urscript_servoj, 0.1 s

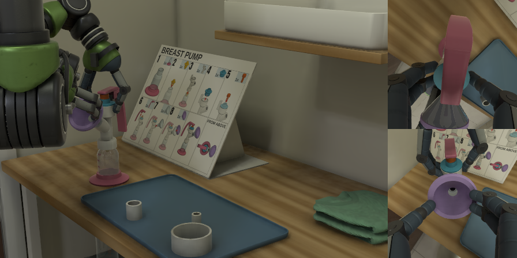R joints -44 -11 107 27 -37 83, 460 112 998, 79 22 -57, 28 -96 2, 51, tips 0 -35 146, 12 34 147, -12 34 147. L joints -2 12 94 36 -89 116, 558 136 982, 1 1 -100, 32 -95 0, 40, tips 0 28 144, 12 -29 146, -12 -28 146. Torso joints 763. Base. Camera -460 -938 1334, 75 60 -27, 62 -79 -2
servoj([-0.7681, -0.1864, 1.8593, 0.4626, -0.6471, 1.4530]) # right
rq_move(152) # right
set_thumb([0.000, -0.035, 0.146]) # right
set_index([0.012, 0.034, 0.147]) # right
set_middle([-0.012, 0.034, 0.147]) # right
servoj([-0.0414, 0.2067, 1.6464, 0.6368, -1.5554, 2.0163]) # left
rq_move(175) # left
set_thumb([0.000, 0.028, 0.144]) # left
set_index([0.012, -0.029, 0.146]) # left
set_middle([-0.012, -0.028, 0.146]) # left
set_torso([0.763])
set_base([0.000, 0.000, 0.0000])

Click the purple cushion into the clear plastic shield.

servoj([-0.7741, -0.1994, 1.8794, 0.4457, -0.6547, 1.4755]) # right
rq_move(147) # right
set_thumb([0.000, -0.036, 0.147]) # right
set_index([0.012, 0.034, 0.148]) # right
set_middle([-0.012, 0.034, 0.148]) # right
servoj([-0.0439, 0.2004, 1.6590, 0.6352, -1.5576, 2.0203]) # left
rq_move(205) # left
set_thumb([0.000, 0.004, 0.135]) # left
set_index([0.012, -0.008, 0.140]) # left
set_middle([-0.012, -0.008, 0.140]) # left
set_base([0.000, 0.000, -0.0002])
